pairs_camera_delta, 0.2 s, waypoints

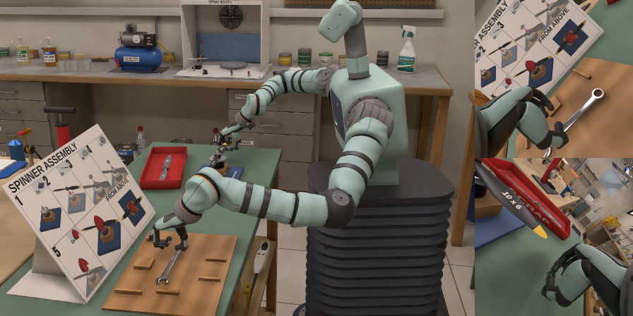R -31 -25 1862, 1 93 37, -98 -7 20, 3, tips 15 27 91, 15 48 92, 5 37 53. L -158 218 1198, 1 93 37, 98 7 -19, 14, tips 14 -21 90, 14 -58 92, 5 -37 62. Base. Camera 683, -1 -93 -36

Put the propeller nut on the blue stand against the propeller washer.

R: position x=-1 y=-22 z=-16 rotation rx=-0.1 ry=-1.4 rz=-0.6 grip=-3 thumb thumb_x=+1 thumb_y=+4 thumb_z=-2 index index_x=+1 index_y=-4 index_z=-2 middle middle_x=+0 middle_y=+0 middle_z=+0 | L: position x=+0 y=+0 z=+0 grip=+1 thumb thumb_x=+0 thumb_y=+1 thumb_z=+0 index index_x=-1 index_y=+0 index_z=+0 middle middle_x=+0 middle_y=+0 middle_z=+0 | base forward=+0 left=+0 turn_left=+0.0
